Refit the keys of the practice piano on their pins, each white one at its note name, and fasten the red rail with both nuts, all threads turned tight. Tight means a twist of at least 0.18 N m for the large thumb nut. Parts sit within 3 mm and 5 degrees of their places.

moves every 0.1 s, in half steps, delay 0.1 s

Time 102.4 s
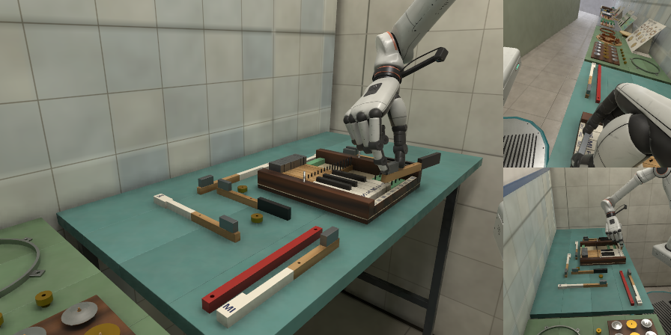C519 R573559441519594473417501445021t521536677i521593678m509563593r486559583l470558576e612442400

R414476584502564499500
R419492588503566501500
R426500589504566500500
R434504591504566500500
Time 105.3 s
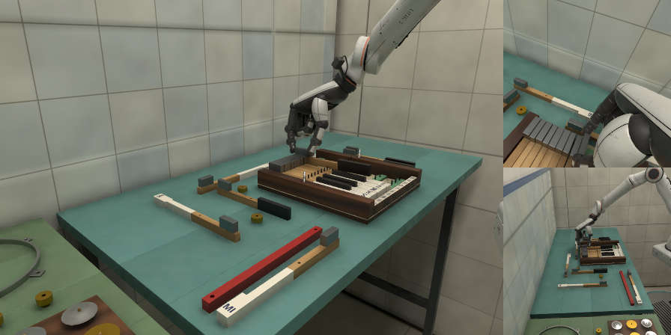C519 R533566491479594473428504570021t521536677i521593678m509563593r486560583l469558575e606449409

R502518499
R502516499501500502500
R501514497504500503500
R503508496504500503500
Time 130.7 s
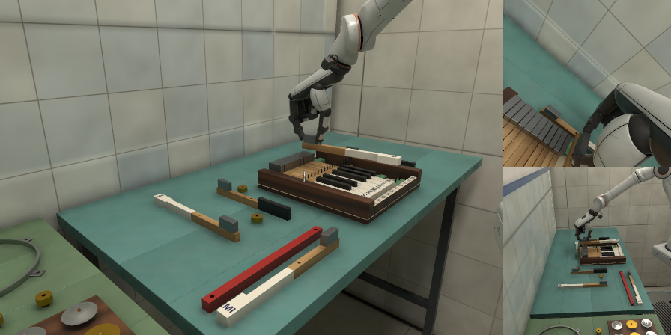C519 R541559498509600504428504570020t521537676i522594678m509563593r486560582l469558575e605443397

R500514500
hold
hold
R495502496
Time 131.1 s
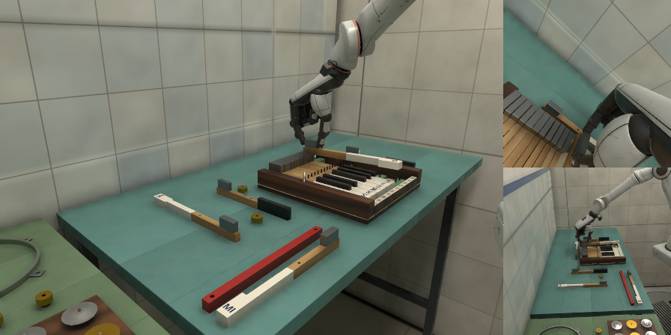C519 R541562498511599504429505570020t521537676i522594678m509563593r486560582l469558575e604443399

R491504491501498502500
R493506492
R499506498
R500508500
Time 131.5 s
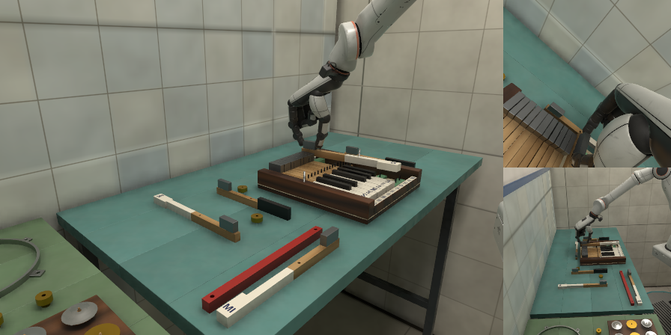C519 R540562497510599504428504569020t521537676i522594678m509563593r486560582l469558575e604443398

R500512500
R501514497
R501514497
hold
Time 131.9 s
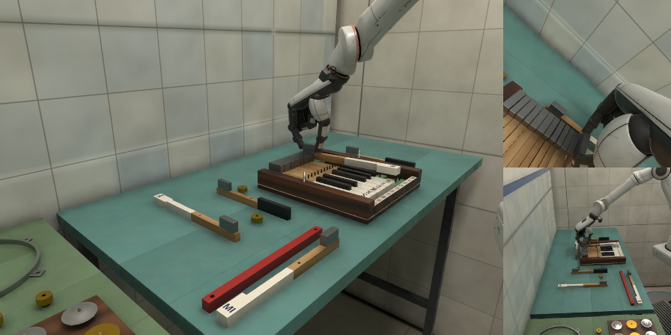C519 R540565497510599504428504569020t521537676i522594678m509563593r486560582l469558575e604444399

R500504500
hold
hold
R503500501500502500500
hold
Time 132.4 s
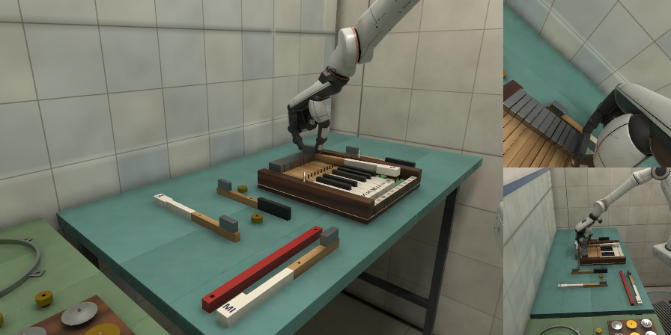C519 R540565497510599504428504569020t521537676i522594678m509563593r486560582l469558575e603444400

R502502499500502500500
hold
R502508499
R502514499
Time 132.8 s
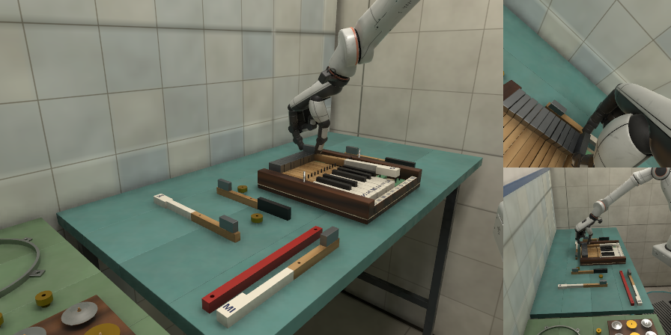C519 R540566497510599504429504570020t521537676i522594678m509563593r486560582l469558575e603444400

R502518499
R502518499
R501514497502500504500
R501508497503500505500
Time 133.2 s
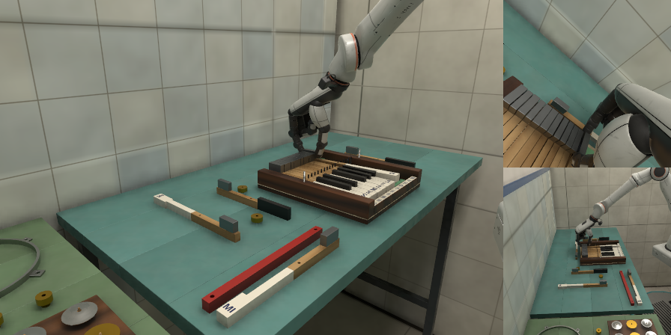C519 R540569497509599504429504570020t521537676i522594678m509563593r486560582l469558575e603445401

R504504498505500504500
R504502498
hold
hold
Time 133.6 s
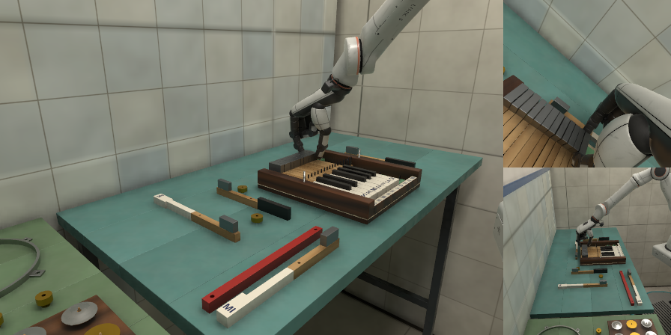C519 R540570497507600507429500570020t521537676i522594678m509563593r486560582l469558575e603445401

hold
R500500500t500503500i500497500
R500498500501500502500t500501500i500499500
Rt500499500i500501500
Rt500498500i500502500
Rt500498500i500502500
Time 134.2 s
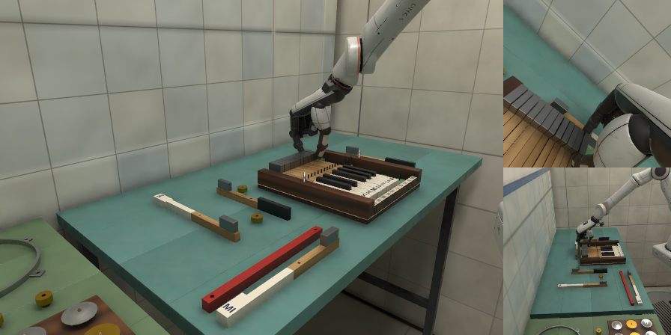C519 R540570497506600507429499570022t521536677i521595678m509563593r486560582l469558575e603445400

Rt500497500i500503500
Rt500492500i500509500m500500503r500498503l500499502
Rt500491500i500511500r500498507l500500504
Rm499500508r500499506l500499505
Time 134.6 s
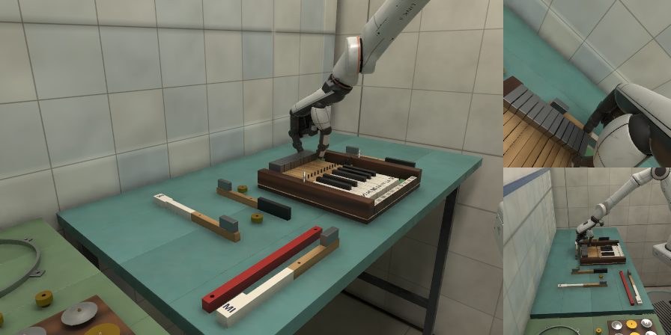C519 R540570497506600507429499570028t521532677i521600678m509563594r486559583l469558575e603445400

Rm499500508r499500505l500500504
Rm500499508
Rr500500503l500500502
R497492499499496498500t500496500i500503500m500500502r500500503l501500502
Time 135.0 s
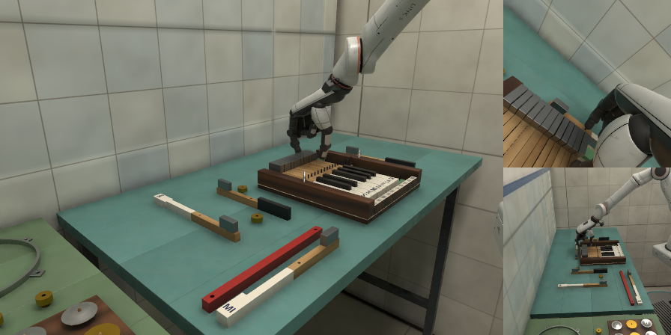C519 R540570497506600507429499570039t521525677i521608678m509562602r486558590l469557580e603445400

R491478500497492499500
R476460502493480499500r500499502l501499501
R463454502490466499500l500499501
R454466503486454499500l500499501
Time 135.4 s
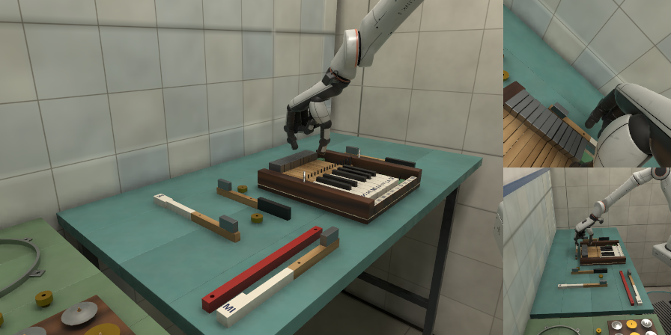C519 R538565497507600505423502564043t521522677i521611678m509562605r486558593l470557583e604445400

R448484501482446501500l501499501
R449498499483442502500
R452502497484442504500
R460502494485442506500
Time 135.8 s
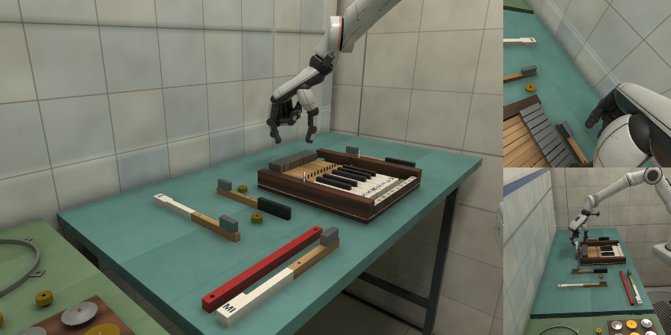C519 R528560497508600498407508535044t521521677i521611678m509562605r486557594l470556584e599452410

R467502493489442509500
R475502491491442509500
R479504491494442510500
R486506492497442511500
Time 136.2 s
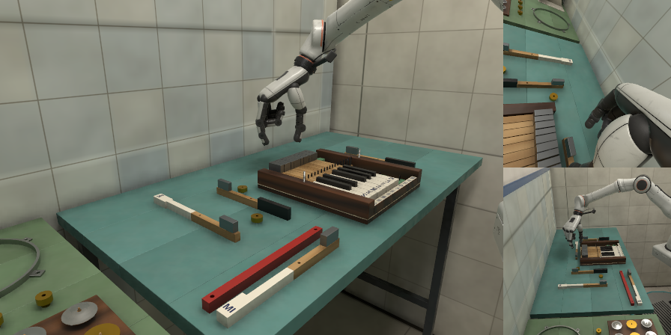C519 R520559496506600494401506491044t521521677i522611678m509562605r486557594l470555584e593466422

R492510493500442509500
R497524495502444508500
R501538497503450505500
R504548498504462503500
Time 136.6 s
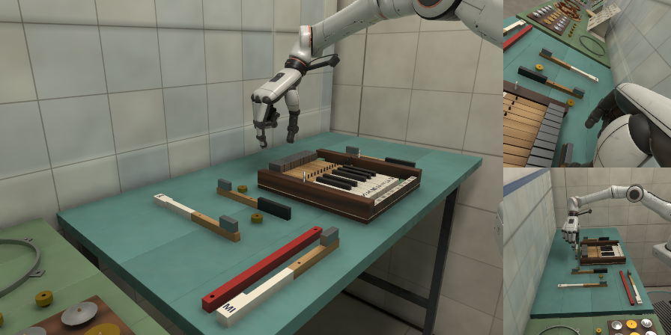C519 R517561495501600497417499445044t521521677i521611678m509562605r486557594l470555584e588479430

R504548498503476501500
R504536498501488502500
R502520499500496500500
R502506499
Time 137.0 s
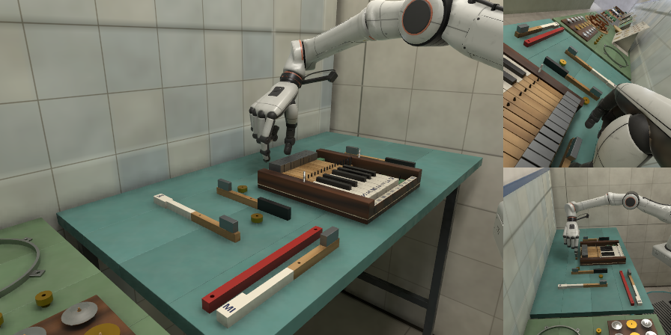C519 R517570495499600500430499429044t521521677i521611678m509562605r486557594l470555584e586489433

hold
hold
hold
R502506499t501506500i500494500
R502514499
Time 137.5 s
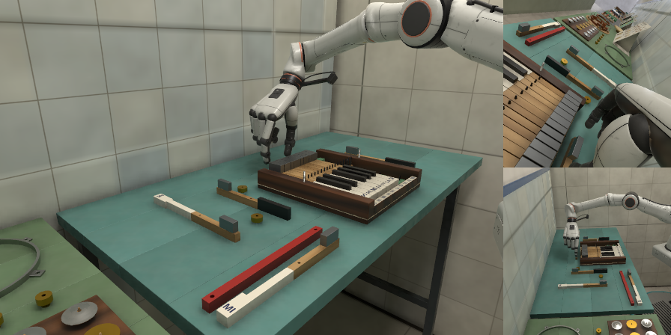C519 R517571495500600500430500429044t521521677i521611678m509562605r486557594l470555584e586490433

R501524497t500506500i500494500
R499530498t500505500i500494500
R500524500t500504500i500494500
R502514499t500504500i500493500
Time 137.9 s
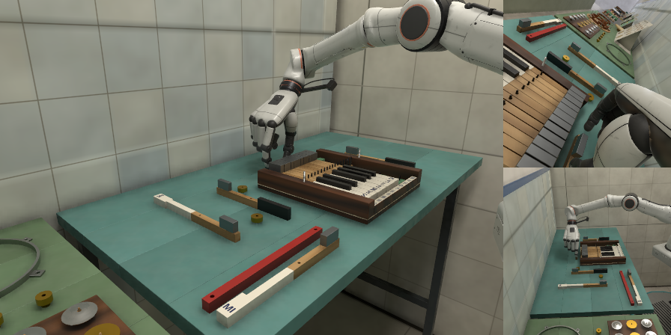C519 R517576495500600500430500429032t522529677i522603679m509562605r486557594l470555584e585491434

R502504499t500504500i500493500
Rt500505500i500493500
Rt500505500i500493500
Rt500505500i500493500
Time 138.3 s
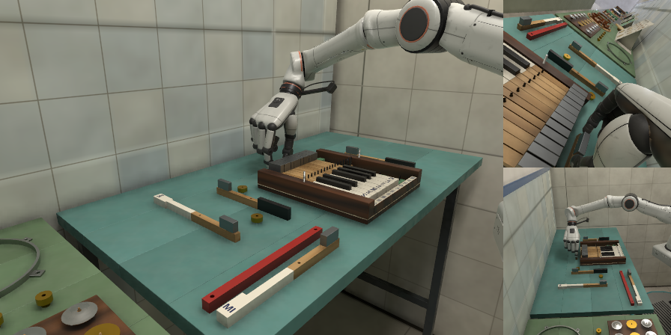C519 R517577495500600500430500429023t521534677i522595679m509562605r486557594l470555584e585492434

Rt500501500i500497499
Rt500504499i500494498m500500498r500500498l500500499
Rt500506499i500493498m500499495r500500496l500500496
Rt500508498i500493498m500500495r500500496l501500496
Rm500500495r500500496l501501496
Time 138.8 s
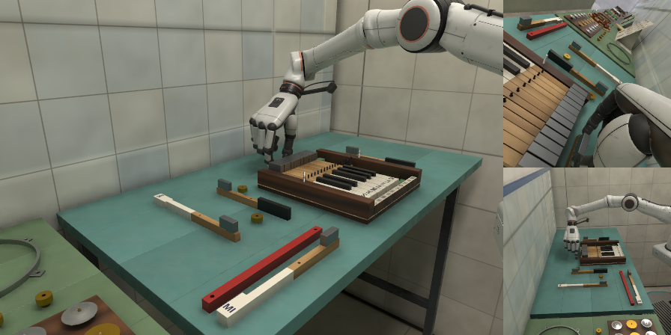C519 R517577495500600500430500429021t521535677i522592678m509562603r486557592l470555583e585492434

Rt501507499m500500496r500500496l501501496
Rm500500496r500500496
R502490499m500500496r500501496l500501497
R502474499
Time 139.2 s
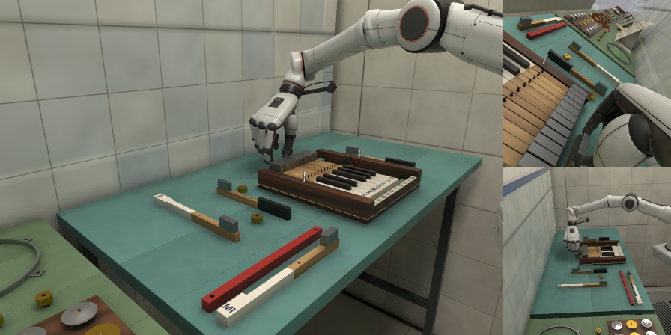C519 R517577495500600500430500429021t521535677i521592678m509562597r486557587l470556577e585492434

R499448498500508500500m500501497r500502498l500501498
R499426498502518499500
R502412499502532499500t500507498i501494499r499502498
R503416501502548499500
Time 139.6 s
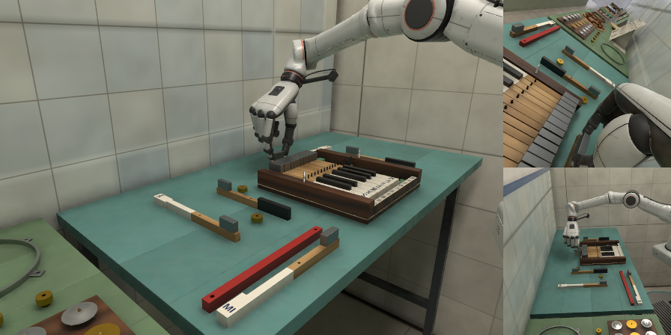C519 R517567495500600500426500433021t522535677i521592678m509563593r486559584l470558575e587485432

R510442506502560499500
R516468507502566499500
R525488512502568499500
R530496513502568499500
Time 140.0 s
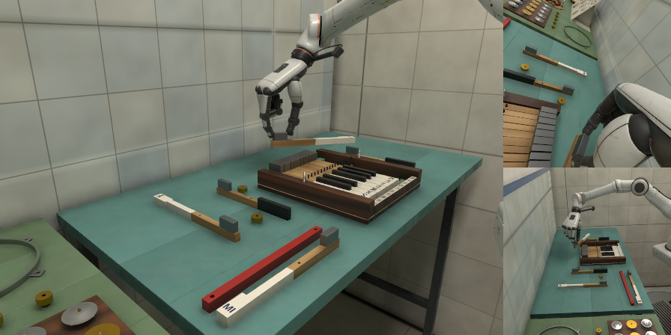C519 R519554496502600500405502470021t521535676i522592678m509563593r485560583l469558575e594465422

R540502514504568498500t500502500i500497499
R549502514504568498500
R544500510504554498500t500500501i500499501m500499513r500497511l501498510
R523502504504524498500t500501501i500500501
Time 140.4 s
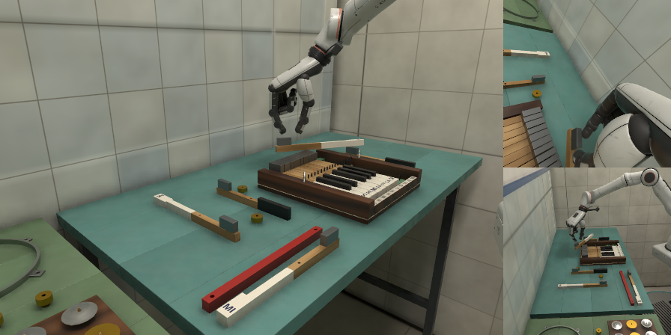C519 R527553499503600498403503522012t522541675i522586677m509563593r485560583l469558575e601452411

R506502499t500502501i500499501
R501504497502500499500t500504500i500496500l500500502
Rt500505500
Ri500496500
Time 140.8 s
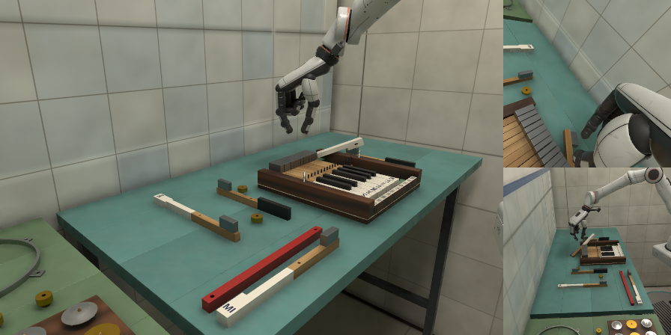C519 R530553500503600499406503533010t522543676i522585678m509562606r486557593l470556584e603450408

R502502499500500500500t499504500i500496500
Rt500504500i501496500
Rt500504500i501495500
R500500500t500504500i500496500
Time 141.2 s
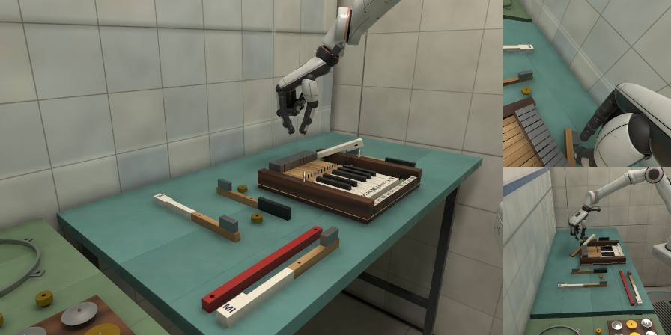C519 R530553500503600499406503533001t521549676i523579678m509562606r486557594l470556585e603449408

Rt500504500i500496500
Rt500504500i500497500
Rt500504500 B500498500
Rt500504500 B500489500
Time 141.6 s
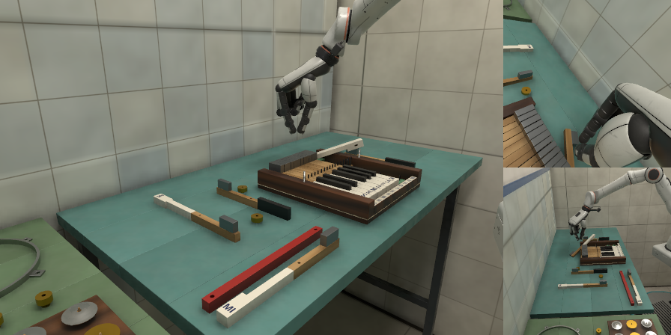C519 R530553500503600499406503533000t522553676i523575678m509562606r486557594l470556585e603450408

Rt499504500i500499500 B499474500
Rt500503500 B499460500
Rt500504499i501494499m500500498r500501499l500500499 B499450501
Rt500505498i501493498m500499495r500500496l501500496 B499446501
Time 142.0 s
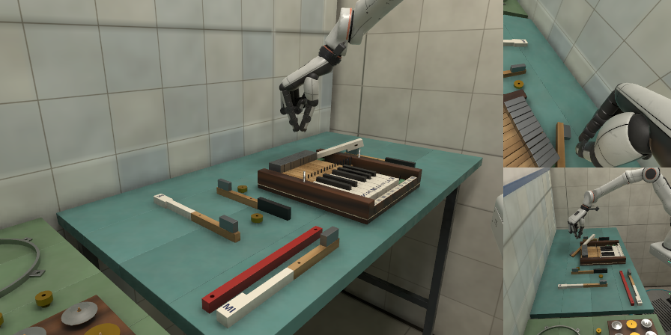C519 R535553509503600499406503533000t521556677i523575679m509562606r486557594l470556585e607449417

Rt500504499i501495499 B498446500
Rm500500496r500501496l501501497 B498452500
B499464500
B500479500
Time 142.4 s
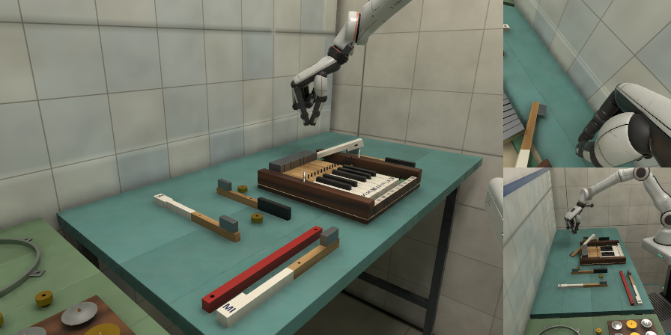C519 R545553530503600499406503533000t521556677i524574679m509561601r486557589l470556581e617450438

Rm500500499l500500499
hold
Rt500503499i500497499
Rr500500499
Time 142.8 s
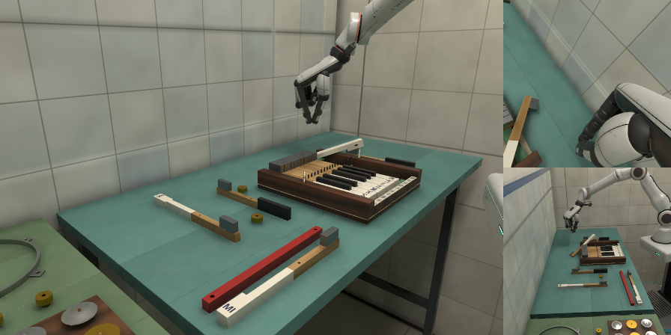C519 R547553534503600499406503533000t521557677i524574679m509562599r486558588l470557580e619450443

hold
Ri501496499m500500499
Rm500500498r500501499l500500499
hold
Rt500502499i500498499m499500500l501500500
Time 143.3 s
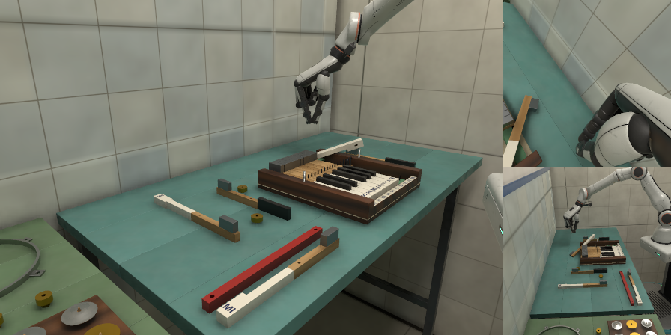C519 R547553534503600499406503533000t521556677i524574679m509562598r486558587l469557579e619450443

Rm500500502r500500501l501500501
Rr500499502l501500502
Rt500503499i500502500m500500503r500499503l500499502
Rm500500503l500499502
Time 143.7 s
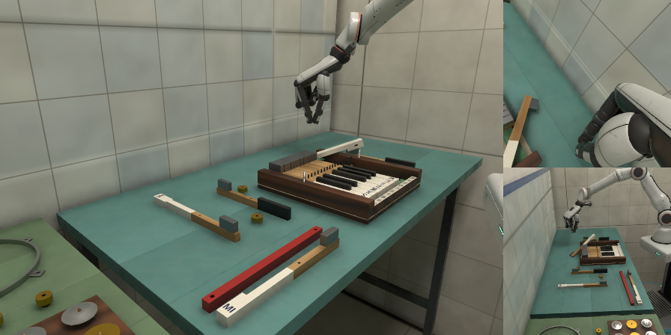C519 R547553534503600499406503533000t521554677i524571678m509562599r486558588l470556580e619450443

R495502496497498499500t500499499i499509502m500500503r500500502l500500502
R490502490494496501500t500487500i498520503m500500503r500500503l501500502
R470506478484490500500t500478499i497529501m500500504r500500503l501500503
R447512463474484498500t500478500i498527501r500500503
